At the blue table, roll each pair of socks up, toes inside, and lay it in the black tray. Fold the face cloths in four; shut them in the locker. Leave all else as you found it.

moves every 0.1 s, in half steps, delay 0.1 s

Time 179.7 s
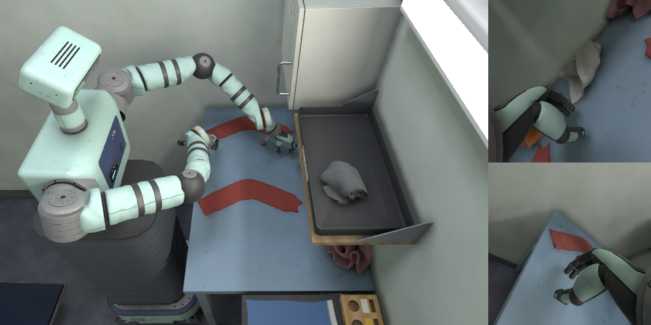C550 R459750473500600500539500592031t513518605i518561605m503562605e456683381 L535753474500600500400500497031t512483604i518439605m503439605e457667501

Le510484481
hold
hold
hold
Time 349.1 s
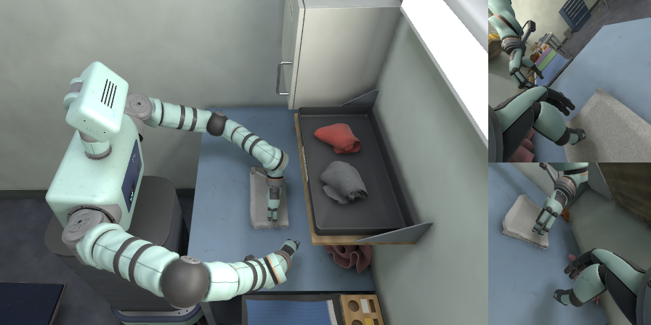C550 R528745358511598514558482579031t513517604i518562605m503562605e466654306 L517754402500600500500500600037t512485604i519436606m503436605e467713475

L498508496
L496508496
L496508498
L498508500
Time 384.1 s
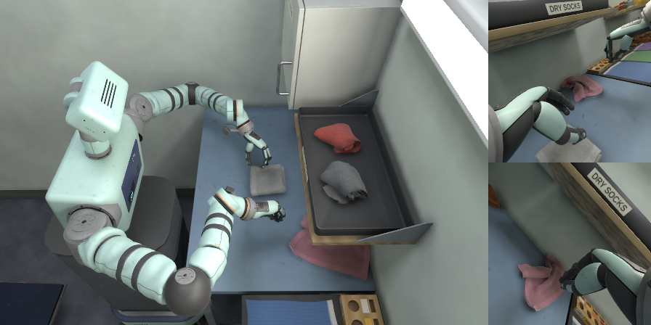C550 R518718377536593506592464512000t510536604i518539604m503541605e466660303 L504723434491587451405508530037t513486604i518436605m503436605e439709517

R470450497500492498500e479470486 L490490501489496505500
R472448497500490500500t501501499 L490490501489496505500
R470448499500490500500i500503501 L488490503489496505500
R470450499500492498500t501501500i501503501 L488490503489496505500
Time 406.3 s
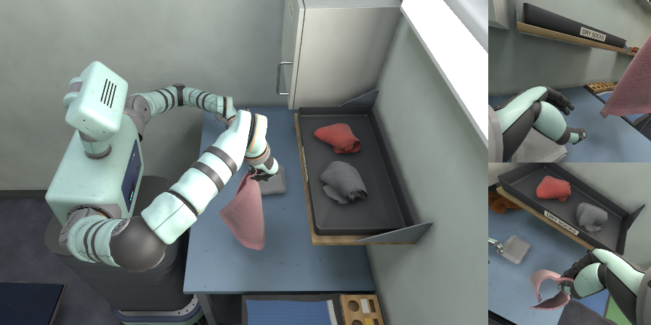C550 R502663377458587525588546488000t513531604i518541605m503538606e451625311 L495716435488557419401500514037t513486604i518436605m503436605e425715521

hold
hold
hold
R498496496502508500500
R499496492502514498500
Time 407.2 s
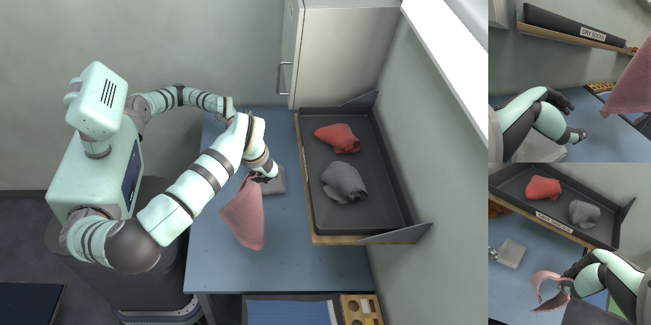C550 R502663375463587532587545479000t513531604i518541605m503538606e449624310 L495716435488557419401500514037t513486604i518436605m503436605e425715521

R499496492500516498500
R499498490502516496500
R499498490502516496500
R499496492500516498500
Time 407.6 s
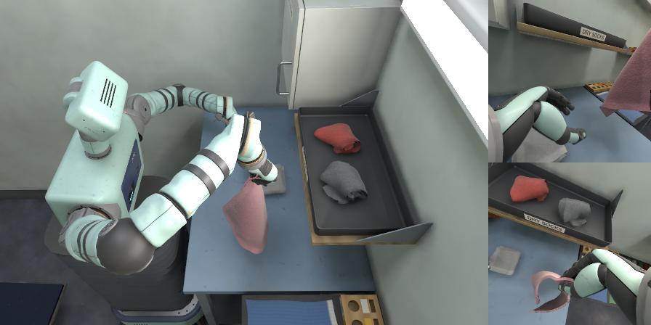C550 R503663374469587537584544468000t513531604i518541605m503538606e446623309 L495716435488557419401500514037t513486604i518436605m503436605e425715521

R499496492500518498500
R499498492502518498500
R499496492502516496500
R499496492500516496500
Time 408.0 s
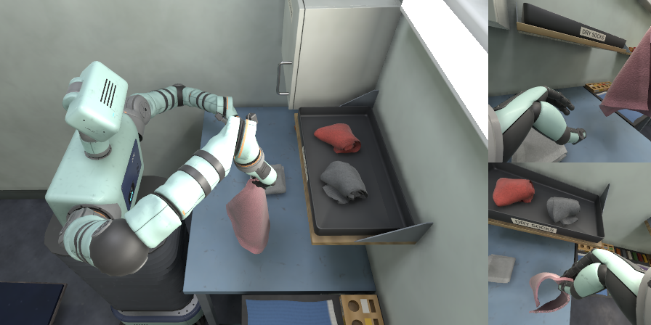C550 R504663372475587542580543457000t513531604i518541605m503538606e445621308 L495716435488557419401500514037t513486604i518436605m503436605e425715521

R499498490500516498500
R499498492502516498500
R499498492502516498500
R499498492500516498500
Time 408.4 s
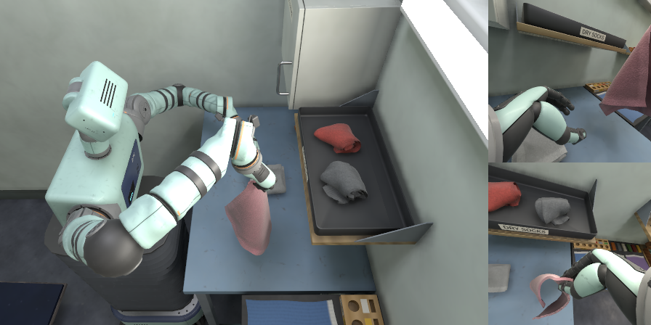C550 R504663371483587545575542448000t513531604i518541605m503538606e443620308 L495716435488557419401500514037t513486604i518436605m503436605e425715521

R499496492500518498500
R499496492502518496500
R499498492502516496500
R497498492500516498500
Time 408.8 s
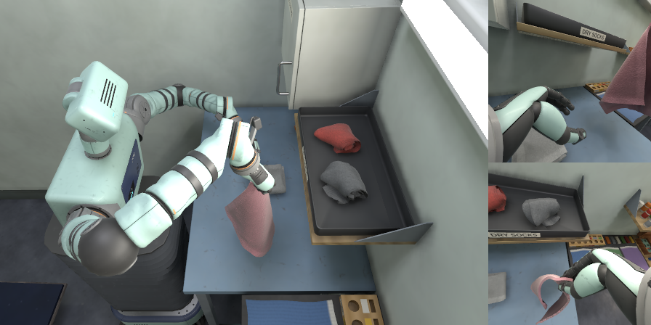C550 R505663369491587548568541439000t513531604i518541605m503538606e441619307 L495716435488557419401500514037t513486604i518436605m503436605e425715521

R499496492500516498500
R499496492502516498500
R499498492502516498500
R499498492500518496500
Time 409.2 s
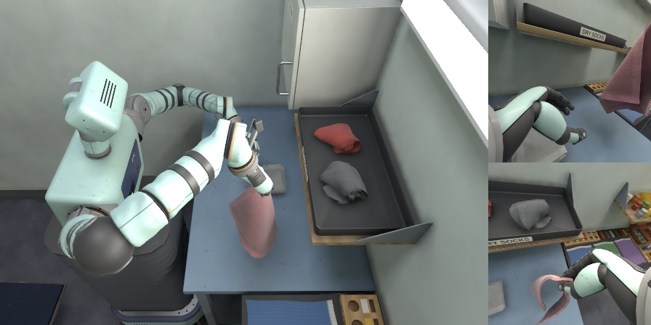C550 R505663368498587550561541432000t513531604i518540605m503538606e440618308 L495716435488557419401500514037t513486604i518436605m503436605e425715521

R499496492500518496500
R497496494502514498500
R496498496502508500500
R498498498500504500500
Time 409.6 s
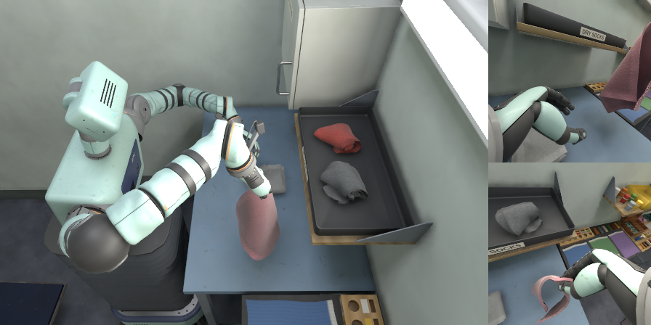C550 R506663367506586551553540425000t513531604i518540605m503538606e438617308 L495716435488557419401500514037t513486604i518436605m503436605e425715521

hold
hold
hold
hold
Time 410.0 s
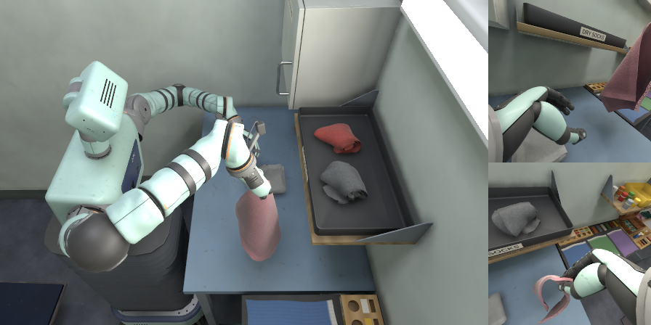C550 R506663367507586550551540424000t513531604i518540605m503538606e438617308 L495716435488557419401500514037t513486604i518436605m503436605e425715521

hold
hold
hold
hold
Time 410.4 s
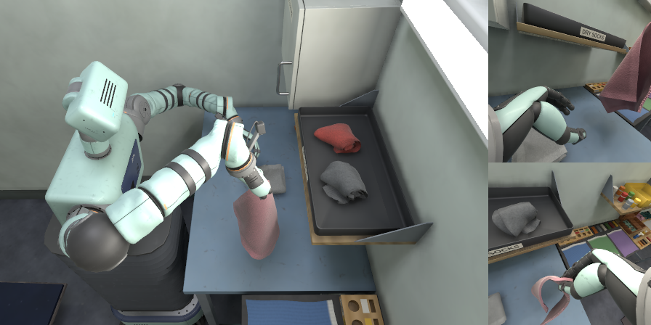C550 R506663367507586550551540424000t513531604i518540605m503538606e438617308 L495716435488557419401500514037t513486604i518436605m503436605e425715521

hold
hold
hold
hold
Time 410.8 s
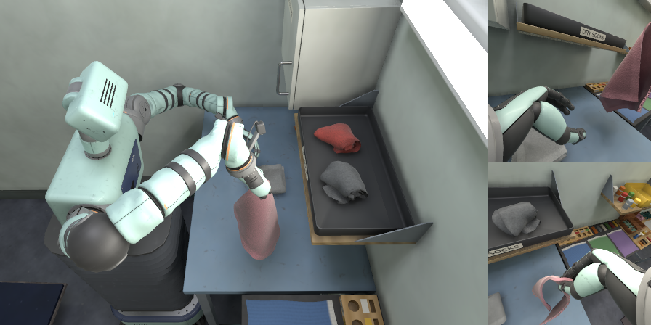C550 R506663367507586550551540424000t513531604i518540605m503538606e438617308 L495716435488557419401500514037t513486604i518436605m503436605e425715521

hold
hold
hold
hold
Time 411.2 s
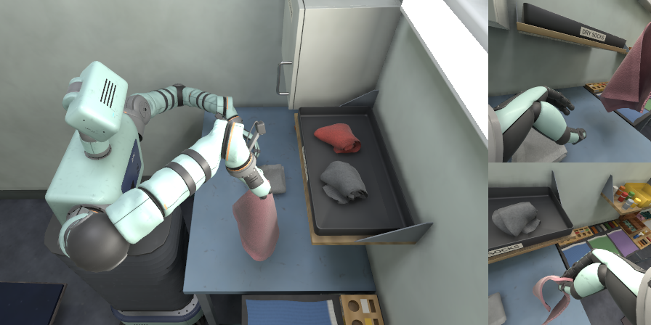C550 R506663367507586550551540424000t513531604i518540605m503538606e438617308 L495716435488557419401500514037t513486604i518436605m503436605e425715521

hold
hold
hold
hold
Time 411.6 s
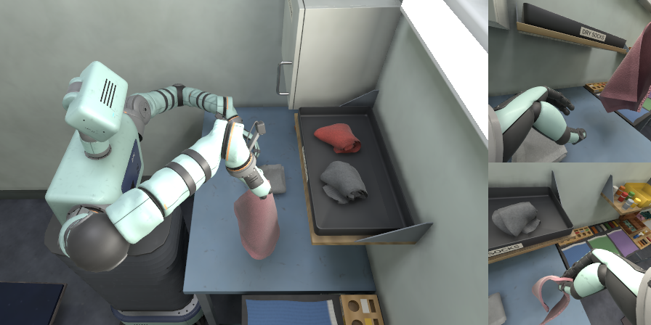C550 R506663367507586550551540424000t513531604i518540605m503538606e438617308 L495716435488557419401500514037t513486604i518436605m503436605e425715521

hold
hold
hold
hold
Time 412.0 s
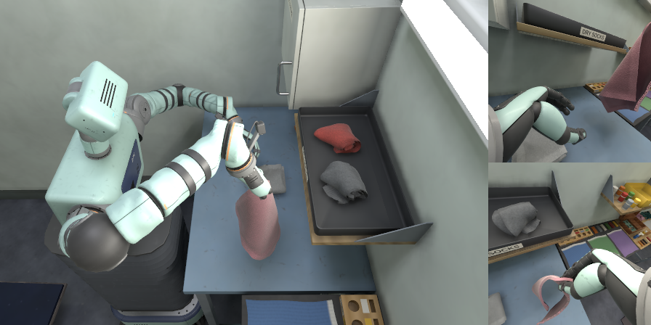C550 R506663367507586550551540424000t513531604i518540605m503538606e438617308 L495716435488557419401500514037t513486604i518436605m503436605e425715521

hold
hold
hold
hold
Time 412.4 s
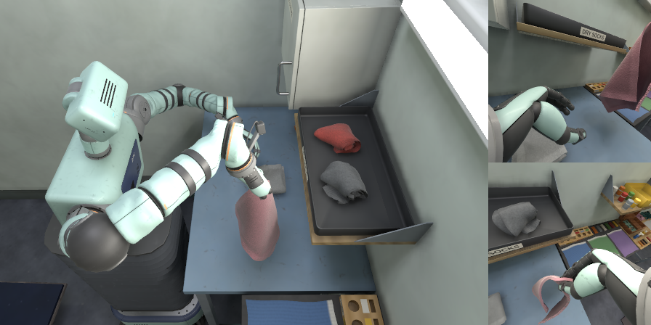C550 R506663367507586550551540424000t513531604i518540605m503538606e438617308 L495716435488557419401500514037t513486604i518436605m503436605e425715521

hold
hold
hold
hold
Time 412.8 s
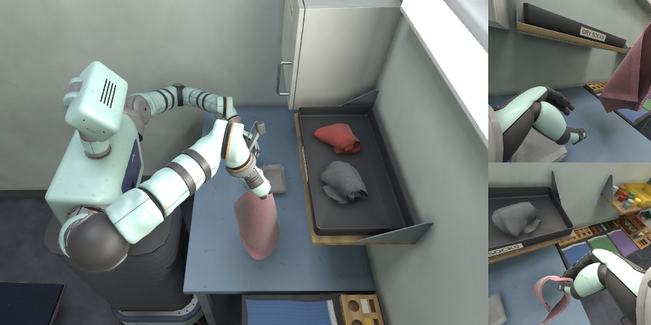C550 R506663367507586550551540424000t513531604i518540605m503538606e438617308 L495716435488557419401500514037t513486604i518436605m503436605e425715521

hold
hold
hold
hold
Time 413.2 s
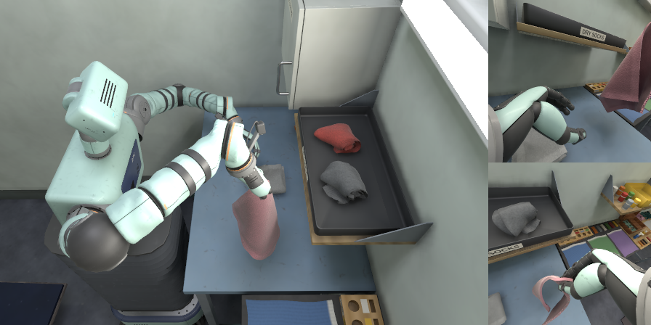C550 R506663367507586550551540424000t513531604i518540605m503538606e438617308 L495716435488557419401500514037t513486604i518436605m503436605e425715521

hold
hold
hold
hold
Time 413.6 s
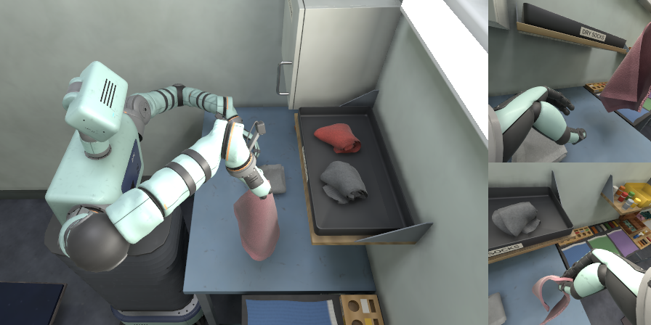C550 R506663367507586550551540424000t513531604i518540605m503538606e438617308 L495716435488557419401500514037t513486604i518436605m503436605e425715521

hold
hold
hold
L492494475496498500500t500498500i500501500m500501500
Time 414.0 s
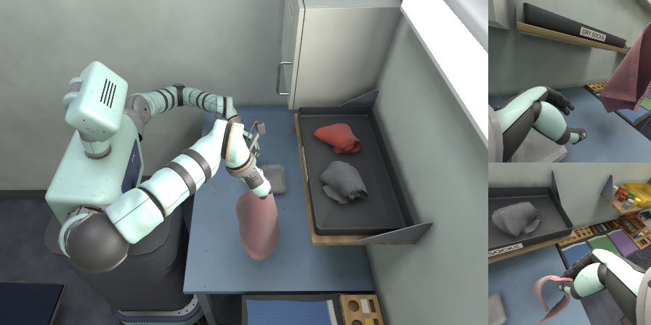C550 R506663367507586550551540424000t513531604i518540605m503538606e438617308 L495716435488557419401500514037t513486604i518436605m503436605e425715521

L489492451492496501500
L489492443490496501500t501489498i500506499m500503499e523534468
L489492443490496501500t500498500i500502500m500502500e522538464
L489492445490496501500t500493499i500504500m500503500e522536462
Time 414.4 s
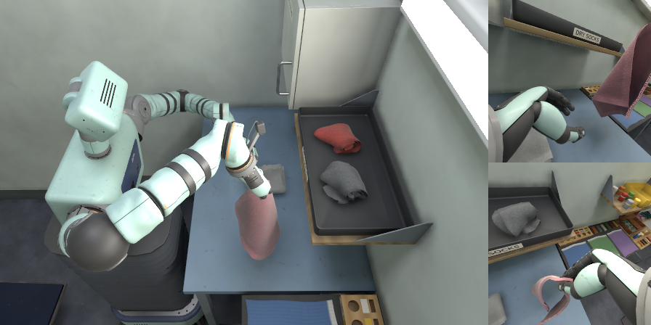C550 R506663367507586550551540424000t513531604i518540605m503538606e438616308 L493715425490552415401500512030t513480604i518439605m503438605e428719517

L487492445490496501500t501483496i500511498m500507499
L487492445490494501500t500499500i500501500m500501500
L487492445490494499500t499506501
L489492445490496499500i500494501
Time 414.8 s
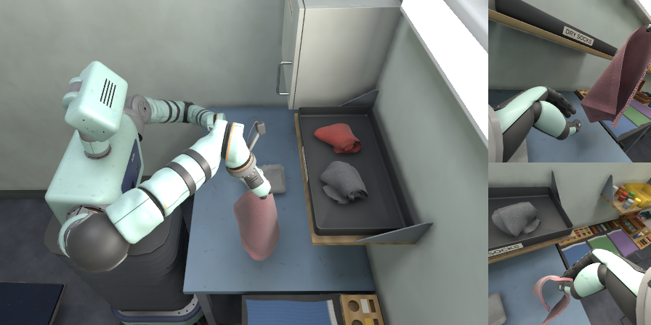C550 R506663367507586550551540424000t513531604i518540605m503538606e438616308 L491714412493545411400500508016t514472603i518445604m503442605e433727509

L489492443490496501500
L487492445490496501500
L489492449492496501500
L493494469
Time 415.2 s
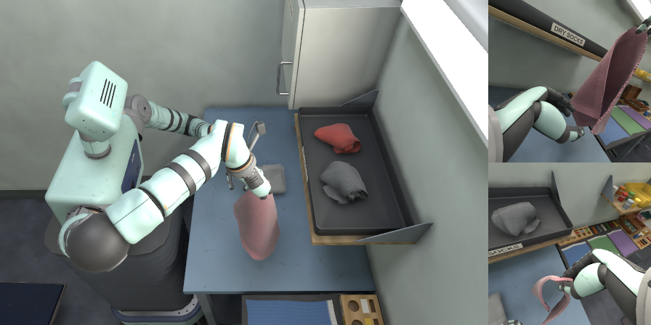C550 R506663366507586550551540424000t513531604i518540605m503538606e438616308 L489712400495539408400500505029t512481604i518440605m503440605e436735497

L495496489498498500500
hold
hold
hold
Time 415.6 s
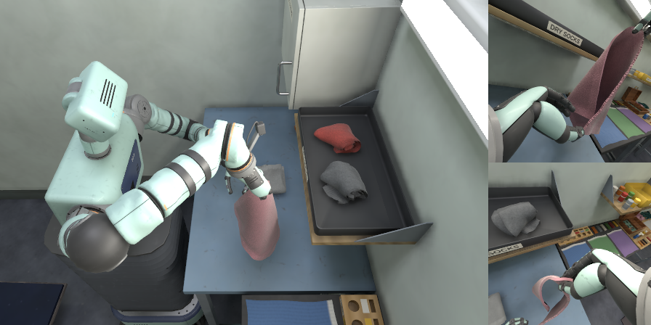C550 R506663366507586550551540424000t513531604i518540605m503538606e438616308 L489712397496537407400500504029t512481604i518440605m503440605e437738492

hold
hold
L500498502
hold
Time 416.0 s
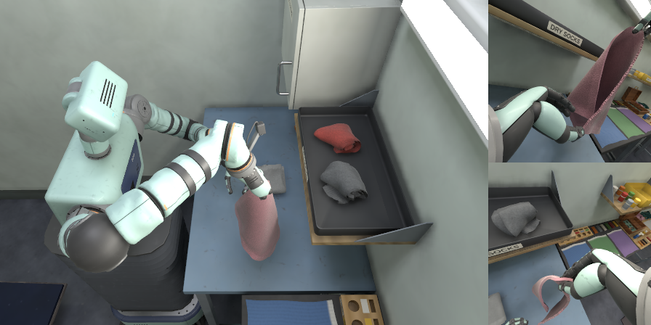C550 R506663366507586550551540424000t513531604i518540605m503538606e438616308 L489712397496537407400500504029t512481604i518440605m503440605e437738492

hold
L496498500
hold
hold
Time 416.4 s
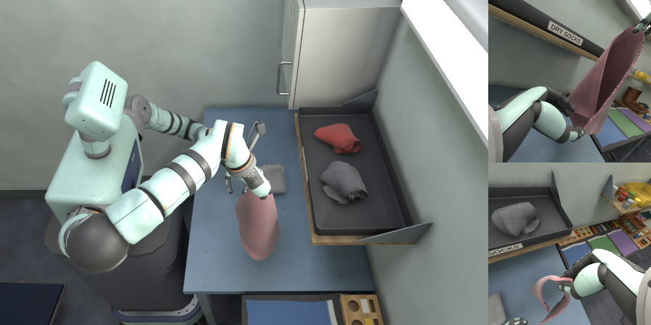C550 R506663366507586550551540424000t513531604i518540605m503538606e438616308 L489712398496537407400500504029t512481604i518440605m503440605e437738493

hold
L497502486502506498500
L497508472504510498500
L497508468506512499500
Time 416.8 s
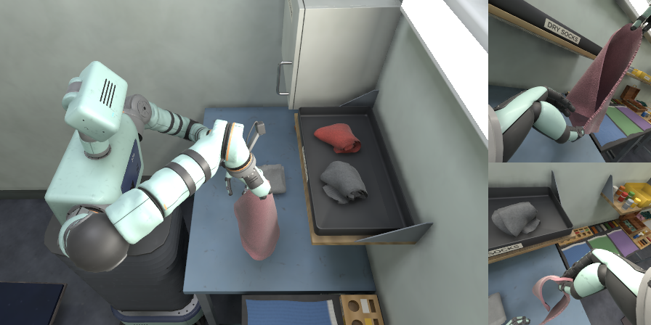C550 R506663366507586550551540424000t513531604i518540605m503538606e438616308 L489713395494539408400500507029t512481604i518440605m503440605e437738492

L495508467506512499500
L495508467506512501500
L497508472506512501500
L496504484
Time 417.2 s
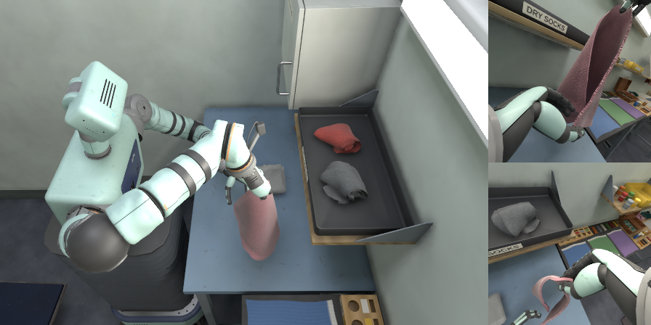C550 R506663366507586550551540424000t513531604i518540605m503538606e438616308 L488716388485543411401500516029t512481604i518440605m503440605e442736489

L496498496502502498500
hold
L498496500500500500500
Lt501497500i500501500m500502500
Lt501495500i500504500m500504500
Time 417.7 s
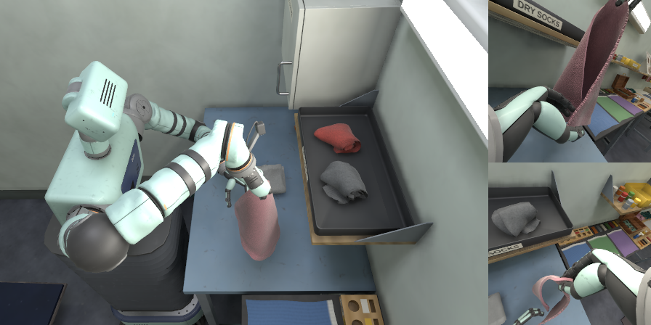C550 R506663366507586550551540424000t513531604i518540605m503538606e438616308 L488716387484544412402500518029t512481604i518440605m503440605e444735488

Lm500504500
Lt500496500i500504500m500504500
Lt500496500i500504500m500504500
Li500504500m500504500
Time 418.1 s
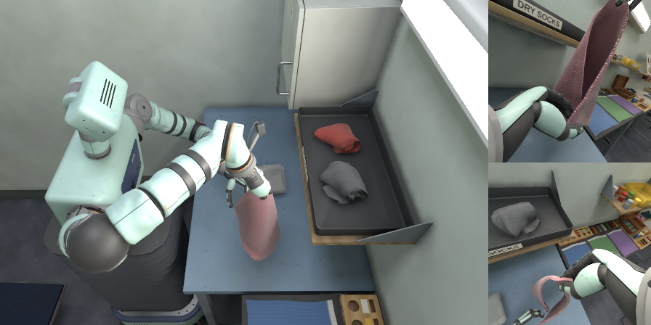C550 R506663366507586550551540424000t513531604i518540605m503538606e438616308 L488716387484544412402500518020t513476604i518444605m503444605e444735488

Lt500497500i500504500m500505500
Lt500496500i500504500m500505500
Li500504500m500505500
Lt500496500i500504500m500505500
